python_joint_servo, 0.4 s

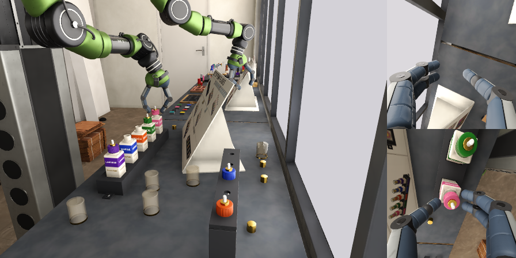R joints -78 11 75 -29 -71 -117, 216 234 134, -12 -6 -99, -93 -35 13, 35, tips 0 -27 145, 12 25 146, -12 25 146. L joints 37 34 49 -7 -103 -29, 554 559 180, 34 -1 -94, -93 -17 -34, 40, tips 0 29 146, 12 -28 147, -12 -28 147. Torso joints 819. Base. Camera 550 -711 377, -18 93 -32, 98 18 -2
right.servo_j([-1.360, 0.200, 1.318, -0.509, -1.236, -2.042])
right.gripper.move(0.035)
right.move_thumb(0.000, -0.027, 0.145)
right.move_index(0.012, 0.025, 0.146)
right.move_middle(-0.012, 0.025, 0.146)
left.servo_j([0.649, 0.597, 0.858, -0.114, -1.794, -0.511])
left.gripper.move(0.040)
left.move_thumb(0.000, 0.029, 0.146)
left.move_index(0.012, -0.028, 0.147)
left.move_middle(-0.012, -0.028, 0.147)
torso.move(0.819)
base.move(0.000, 0.000, 0.000)

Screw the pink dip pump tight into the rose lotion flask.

right.servo_j([-1.336, 0.165, 1.353, -0.358, -1.051, -2.458])
right.gripper.move(0.021)
right.move_thumb(0.000, -0.019, 0.145)
right.move_index(0.012, 0.018, 0.146)
right.move_middle(-0.012, 0.018, 0.146)
left.servo_j([0.649, 0.598, 0.857, -0.113, -1.793, -0.512])
left.move_thumb(0.000, 0.029, 0.145)
left.move_index(0.012, -0.029, 0.147)
